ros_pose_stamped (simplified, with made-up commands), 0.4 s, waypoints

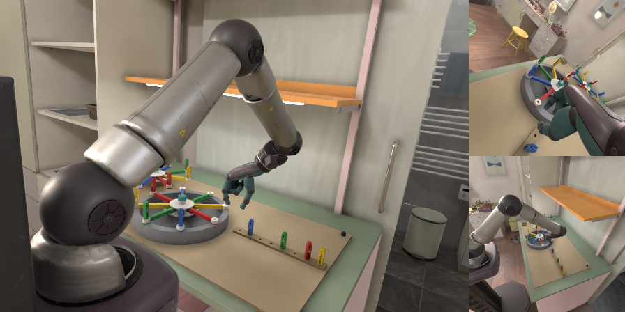R 552 26 123, -2 7 -100, -26 96 7, 16, tips 15 25 124, 15 69 125, 6 43 74, -10 41 64, -22 39 59. Base. Camera -179 -339 483, 86 45 -26, 48 -87 8
pose: {position: {x: 0.5516, y: 0.0262, z: 0.1228}, orientation: {x: 0.130, y: -0.991, z: -0.034, w: 0.006}}
gripper: {position: 0.0156}
thumb: {thumb_x: 0.0147, thumb_y: 0.0252, thumb_z: 0.1244}
index: {index_x: 0.0154, index_y: 0.0686, index_z: 0.1253}
middle: {middle_x: 0.0061, middle_y: 0.0430, middle_z: 0.0737}
ring: {ring_x: -0.0095, ring_y: 0.0406, ring_z: 0.0639}
little: {little_x: -0.0216, little_y: 0.0393, little_z: 0.0589}
base: {forward: 0.0000, left: 0.0000, turn_left: 0.000}

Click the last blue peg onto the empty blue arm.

pose: {position: {x: 0.5908, y: -0.0124, z: 0.0861}, orientation: {x: 0.056, y: -0.998, z: -0.028, w: 0.001}}
gripper: {position: 0.0155}
thumb: {thumb_x: 0.0146, thumb_y: 0.0253, thumb_z: 0.1243}
index: {index_x: 0.0147, index_y: 0.0689, index_z: 0.1254}
middle: {middle_x: 0.0057, middle_y: 0.0430, middle_z: 0.0741}
ring: {ring_x: -0.0095, ring_y: 0.0406, ring_z: 0.0663}
little: {little_x: -0.0215, little_y: 0.0394, little_z: 0.0586}
